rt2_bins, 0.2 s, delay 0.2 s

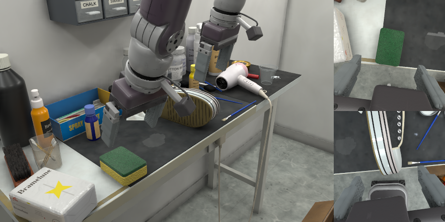R 563 -58 167, 22 3 -98, 13 -99 0, 94. L 534 225 127, 41 0 -91, -1 -100 0, 94. Camera 98 536 426, 65 -61 -44, -69 -72 -3

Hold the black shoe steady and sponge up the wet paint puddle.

1 128 128 128 128 128 128 1 128 128 128 128 128 128 1
